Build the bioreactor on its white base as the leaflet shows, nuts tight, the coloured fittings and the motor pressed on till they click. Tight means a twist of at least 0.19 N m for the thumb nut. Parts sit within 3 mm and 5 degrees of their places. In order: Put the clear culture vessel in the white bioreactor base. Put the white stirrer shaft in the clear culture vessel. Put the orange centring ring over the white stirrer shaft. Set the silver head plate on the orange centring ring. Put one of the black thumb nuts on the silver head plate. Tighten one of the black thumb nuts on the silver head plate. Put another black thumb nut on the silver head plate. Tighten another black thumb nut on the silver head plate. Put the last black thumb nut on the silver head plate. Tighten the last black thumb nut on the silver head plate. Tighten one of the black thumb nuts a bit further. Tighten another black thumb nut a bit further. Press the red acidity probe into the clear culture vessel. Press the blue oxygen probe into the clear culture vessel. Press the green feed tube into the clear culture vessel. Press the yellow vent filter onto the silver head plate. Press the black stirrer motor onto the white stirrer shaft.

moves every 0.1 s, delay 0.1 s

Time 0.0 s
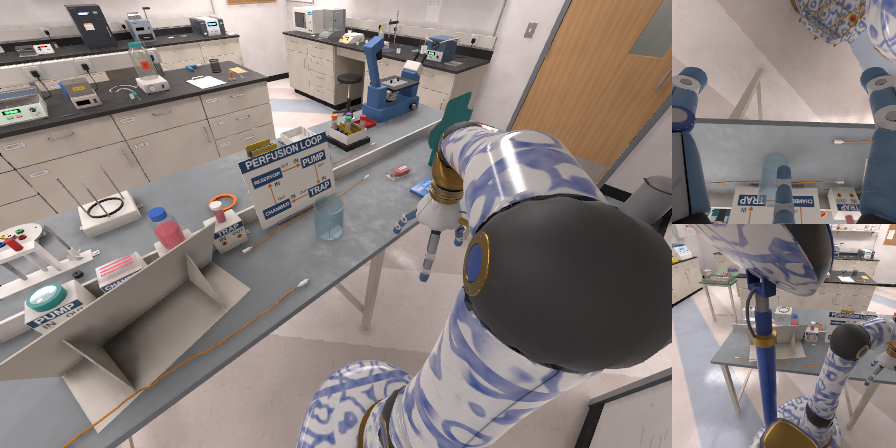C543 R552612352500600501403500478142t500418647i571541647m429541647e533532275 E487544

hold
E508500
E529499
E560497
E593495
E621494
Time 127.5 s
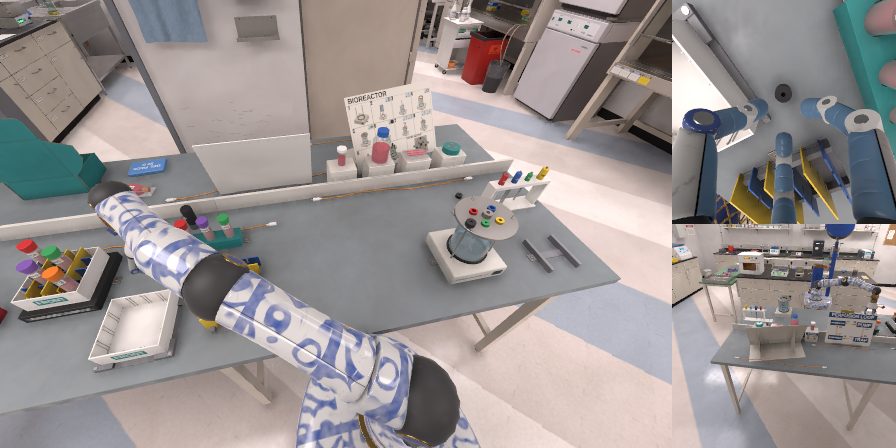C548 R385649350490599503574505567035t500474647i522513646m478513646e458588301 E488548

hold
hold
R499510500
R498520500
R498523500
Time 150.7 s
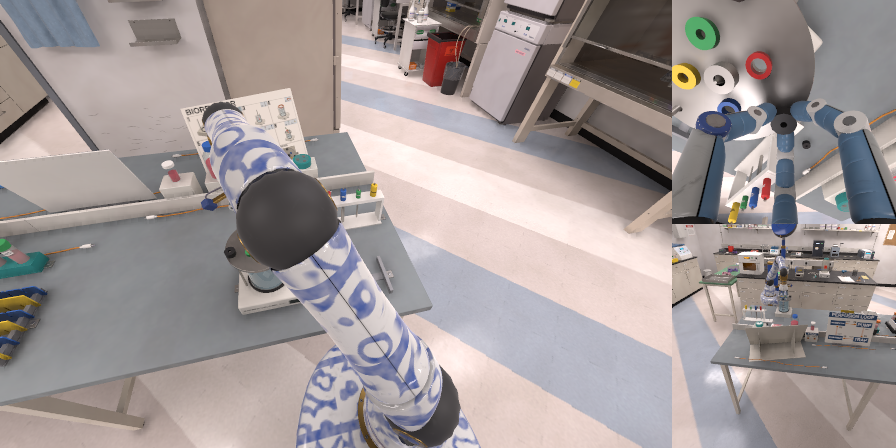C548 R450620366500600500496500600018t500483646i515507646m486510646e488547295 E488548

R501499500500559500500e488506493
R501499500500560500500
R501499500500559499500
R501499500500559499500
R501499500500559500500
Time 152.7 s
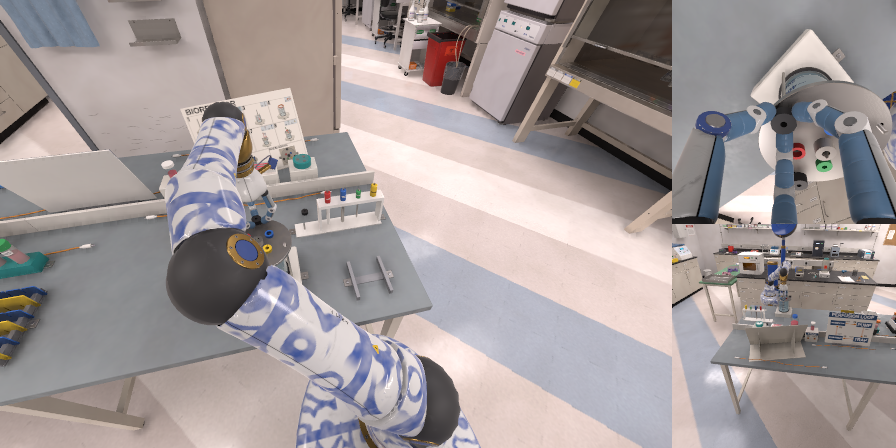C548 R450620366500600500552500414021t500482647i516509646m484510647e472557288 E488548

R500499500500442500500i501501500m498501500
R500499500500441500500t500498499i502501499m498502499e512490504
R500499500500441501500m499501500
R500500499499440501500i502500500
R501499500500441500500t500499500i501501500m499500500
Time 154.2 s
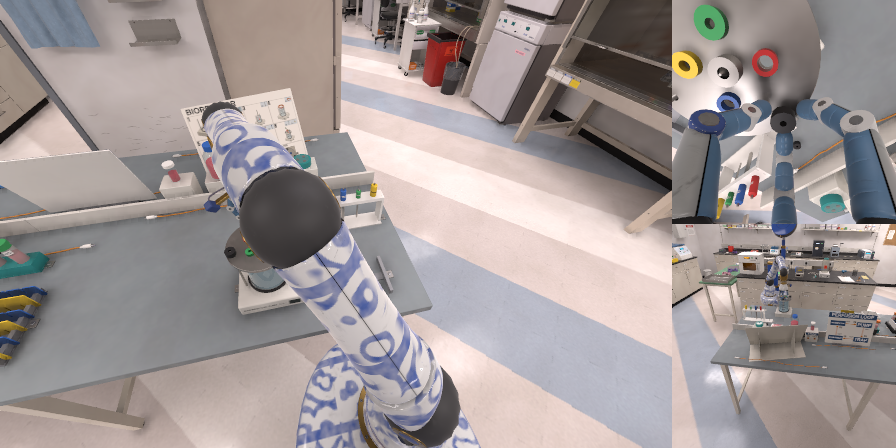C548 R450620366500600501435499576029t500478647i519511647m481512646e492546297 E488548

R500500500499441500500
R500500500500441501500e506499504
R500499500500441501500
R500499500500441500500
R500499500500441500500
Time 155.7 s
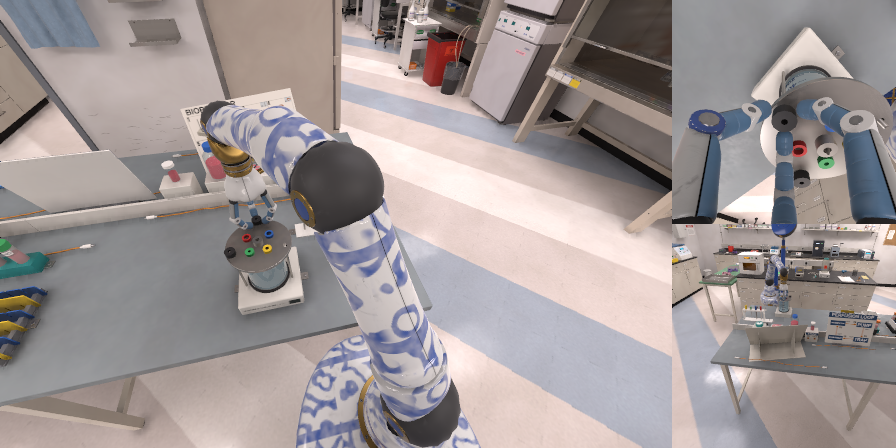C548 R450620366501600500541500409029t500478647i519511647m481512646e501545305 E488548

R500499500500503501500t500503500i497499500m501499500
R500500500500509500500t500506500i496498500m503498500
R500500500500529500500i495497500
R499500500500549500500t500505500i495497500m503498501
R500500500500557500500t500500499i500500499m504498500
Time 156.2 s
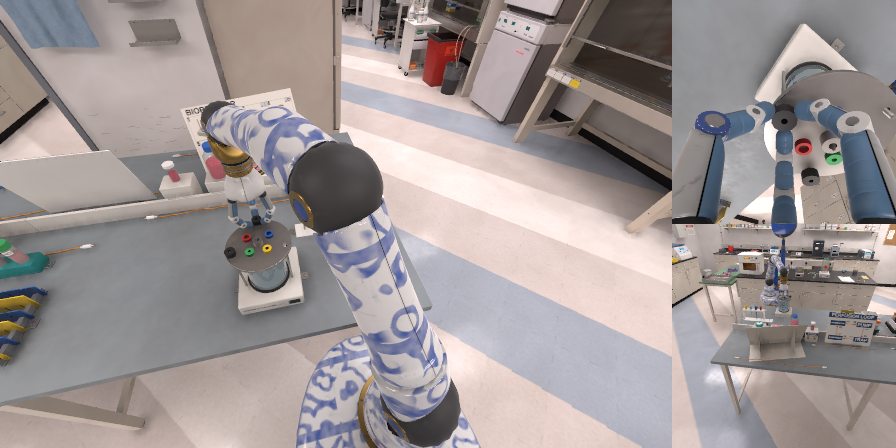C548 R450620366500600500512500401022t500482647i517509647m483510646e500544304 E488548

R500500500500559499500m504497500e491501493
R500500499500559499500t500506498i493497497m503498498
R500500499500559499500t500512496i487493495m508495495
R501500500500559500500t500517493i482490491m513492492
R500500499500559500500t500517492i483489490m515491491
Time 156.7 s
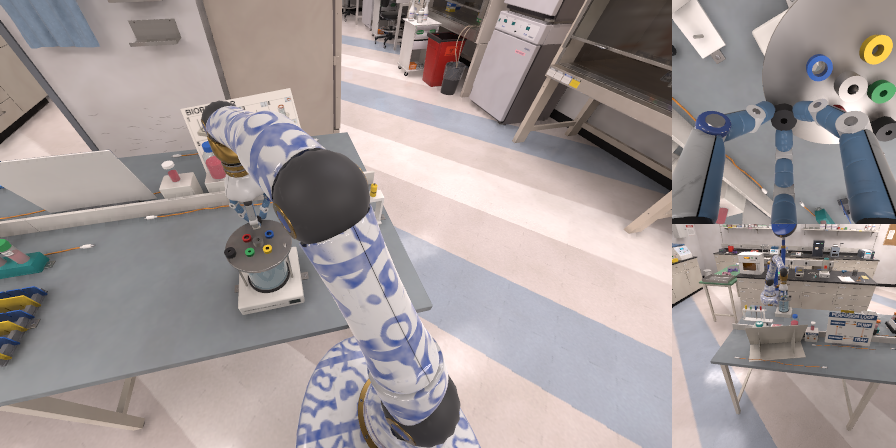C548 R450620366500600500416500445019t500482647i515509647m485508646e496545301 E488548

R500499499500559499500e491503493
R499499499500559499500t500515493i484488491m515492492
R499499499500559500500
R499499499501559500500
R499499499501559500500
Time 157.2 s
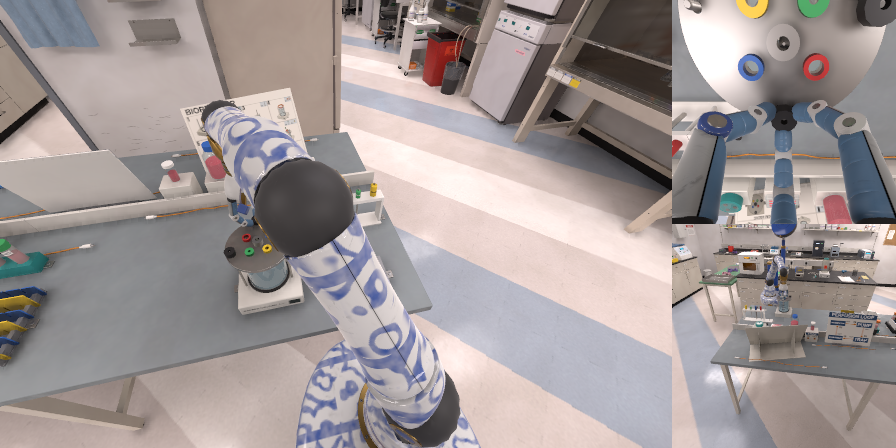C548 R450620366500600500414500551018t500483647i515509647m485508646e492546298 E488548

R499500500500559500500e489503493
R499500500500559500500i485487491
R498499500500559500500
R499499500500559500500
R499500500501559499500
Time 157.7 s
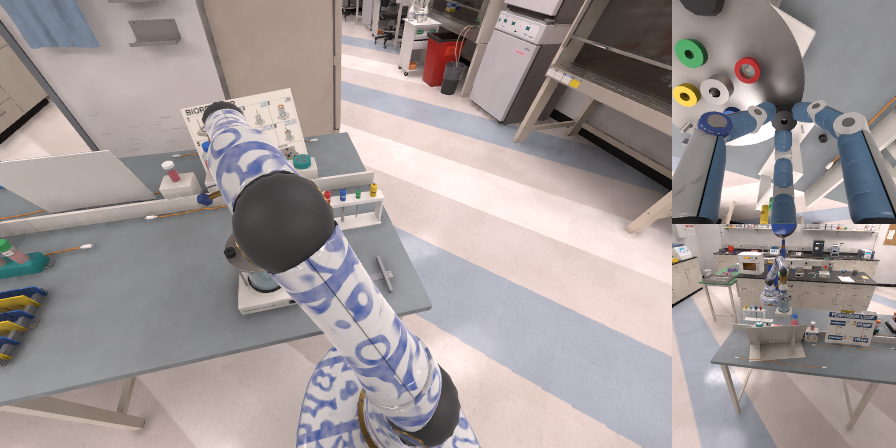C548 R450620366500600500507500600018t500483647i515509647m485508646e487548295 E488548

R498500500501559499500e487507492
R499499500500559500500
R499499501500559500500i486486490m516493491
R499500501501559500500e486508494
R499499501501559500500
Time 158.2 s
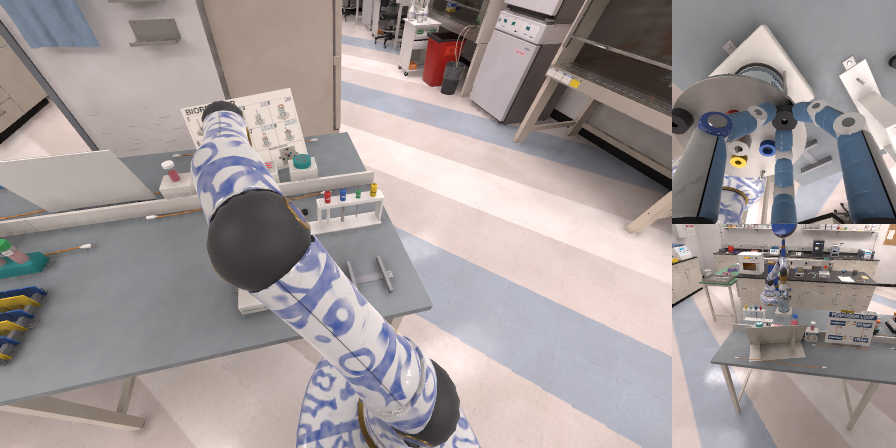C548 R450620366500600500593500538018t500483647i515509647m485509646e480551291 E488548

R499499501500559500500
R500500501500559500500
R500499501500559499500m514490492e485513495
R500499501500559499500
R500499502500555500500
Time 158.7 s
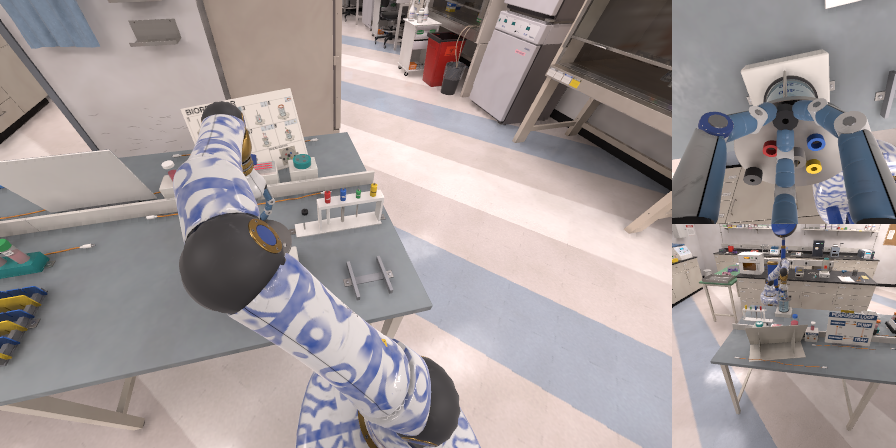C548 R450620366500600500575500434018t500484647i517508647m487509646e473557288 E488548

R501499501500534500500
R501499501500513500500
Rt500513494i486488492m510492494
Rt500512495i487489493m509493495
R501499501500499500500t500509496i490491495m507494496
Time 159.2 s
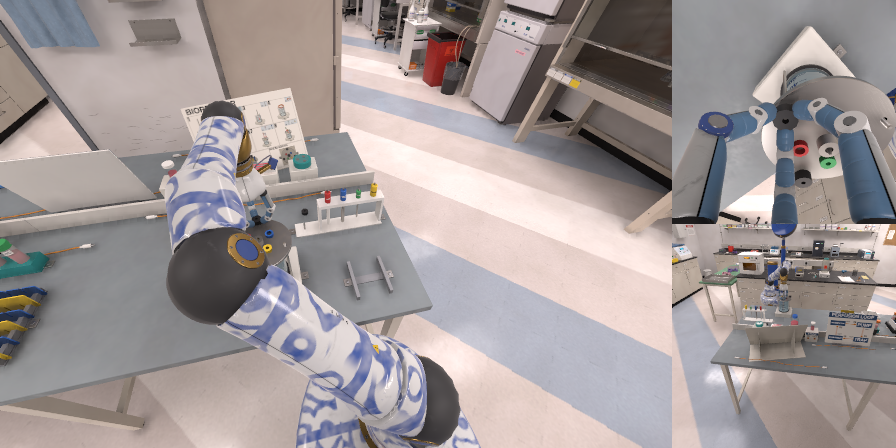C548 R450620366500600500541500409018t500483647i517508647m487509646e471558288 E488548

R501499501500496500500t500503499i496497499m503498499
R501499501500490500500t500499500i501500500m500500499
R501500500500471500500i501500500m499500500
R500500500500452500500t500498499i502500499m499501499
R500500500500443500500t500498499i502500499m500502499e510491503
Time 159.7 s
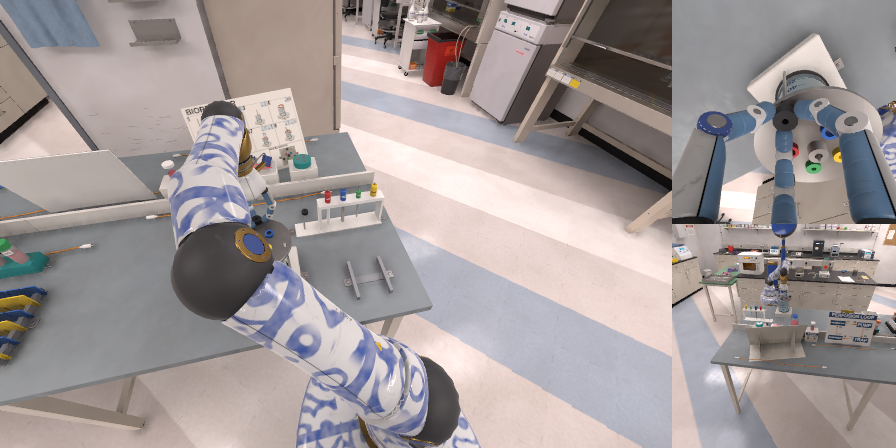C548 R450620366500600500574500433023t500482647i518510648m483509647e474556289 E488548

R501499500500441500500t500495499i504501499m498503499
R500500500500441500500t500496500i502502500m497502500
R500500500500441501500t500498500i500501500
R500499500500441501500m499500500
R500499500500441500500i499500500e511493505
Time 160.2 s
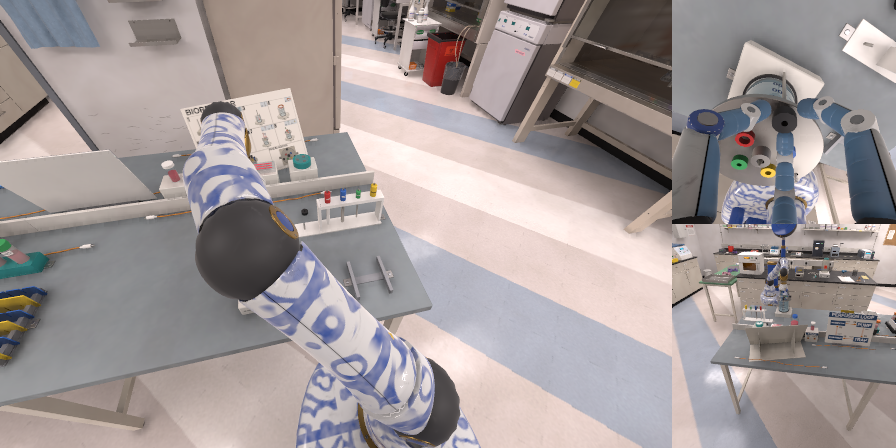C548 R450620366500600501588500547029t500477646i520511647m481512646e481551292 E488548

R500500500500441500500
R500500500499441500500
R501500500499441500500
R500499500500441501500e510495505
R500500500500441501500
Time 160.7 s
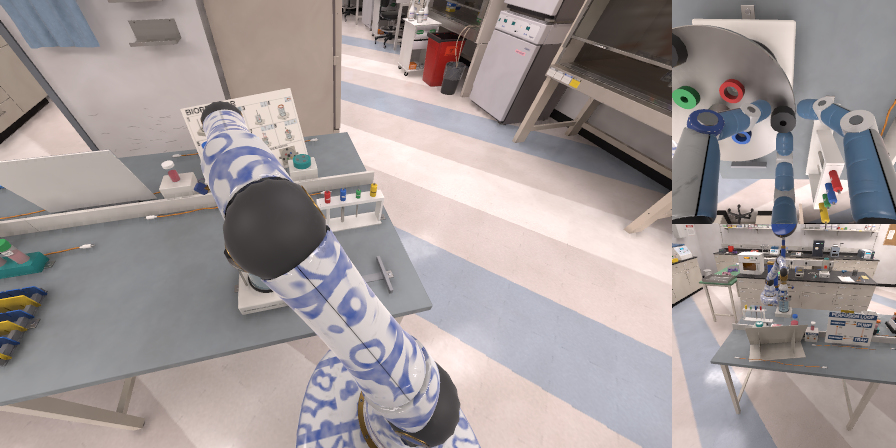C548 R449620366500600500497500600029t500477647i520511647m481512646e487548295 E488548

R500500499500441500500
R501500500500441500500
R500499500499442500500
R500500500499441500500
R500500500500441500500e506499505
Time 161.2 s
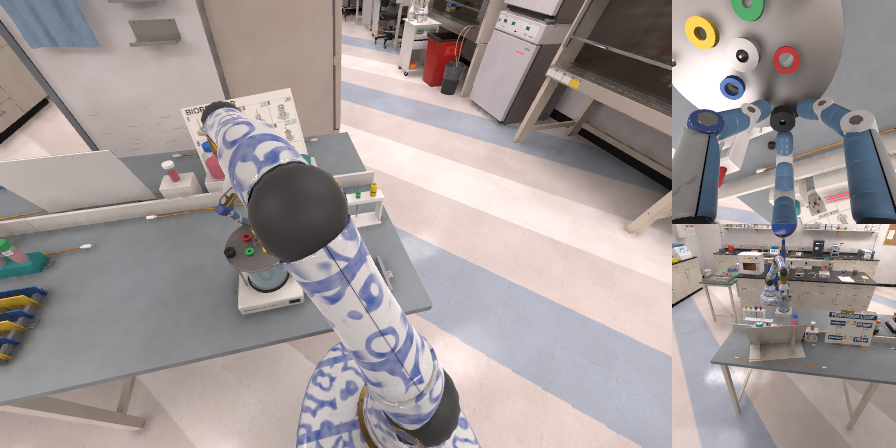C548 R450620366500600500414500551029t500477647i520511647m481512646e493546298 E488548

R501500500500441500500
R500499500500441500500
R500499500499441501500
R500500500499442501500
R500500500500441500500e505499504
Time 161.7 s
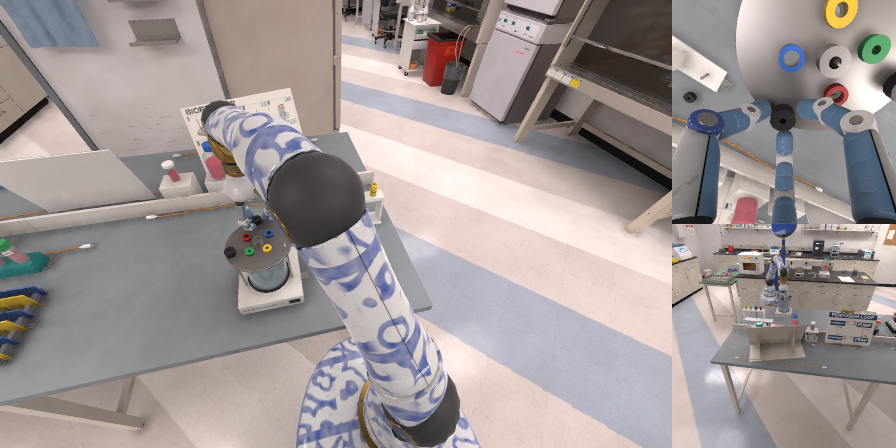C548 R450620366500600500423500436029t500477647i520511647m481512646e497545302 E488548

R500500500500441500500
R500500499500441500500
R501500500500441501500
R501500500500442501500
R500499500500445500500e504500503
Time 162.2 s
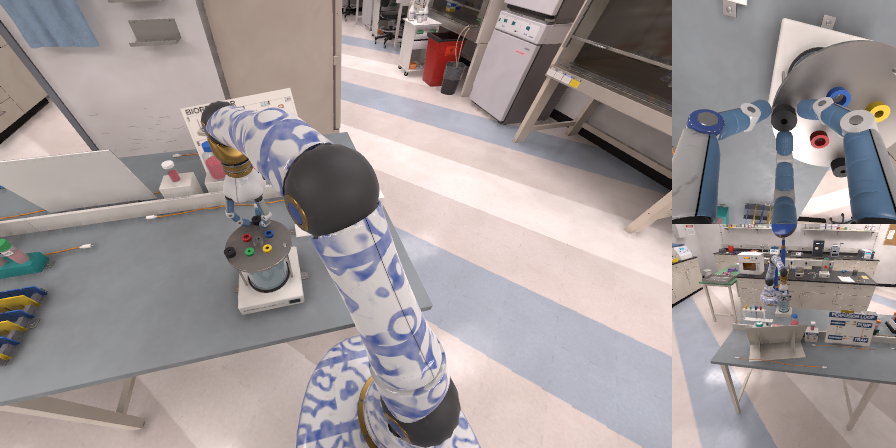C548 R450620366500600500512500401029t500477647i520511647m481512646e501544304 E488548

R500499500500465500500
hold
hold
R500500500
Rt500503500i497499500m501499501
R500500500500503500500t500505500i495497500m503498501
